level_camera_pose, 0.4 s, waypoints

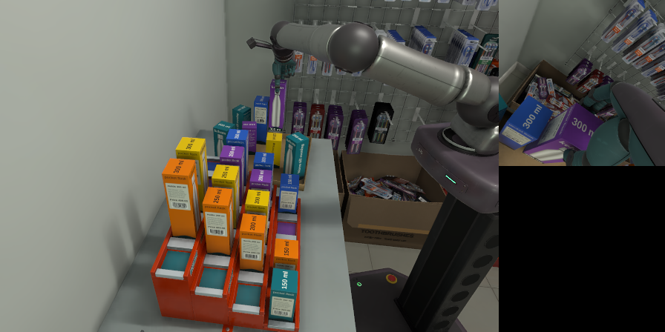R 110 472 1148, 0 100 0, 19 0 98, 47, tips 15 14 124, 24 77 126, 6 76 126, -10 40 59, -21 39 54. Base. Camera 721, 1 59 81, 100 -1 0
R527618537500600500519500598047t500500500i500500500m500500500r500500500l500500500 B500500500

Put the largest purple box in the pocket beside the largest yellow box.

R528596537500600500519500598032t501519497i499491498m500490498r500501497l500501498
